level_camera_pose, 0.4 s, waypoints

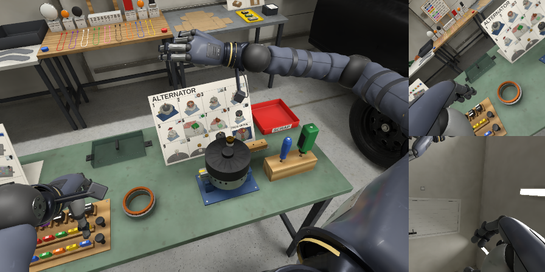R -101 286 570, -88 21 43, -46 -60 -65, 40, tips 15 19 124, 24 74 125, 6 75 126, -10 40 66, -22 39 60. L -283 481 254, 0 100 0, 25 0 -97, 96, tips 15 12 123, 21 -106 124, 4 -106 125, -13 -107 122, -28 -104 102. Base. Camera 804, -3 71 70, 100 4 0
R475572393412521543454440435040t500500500i500500500m500500500r500500500l500500500 L429620314500600500525500403096t500500500i500500500m500500500r500500500l500500500 B500500500

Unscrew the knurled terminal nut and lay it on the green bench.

R476594393437570532425434498041i499500500r500500499l500500499
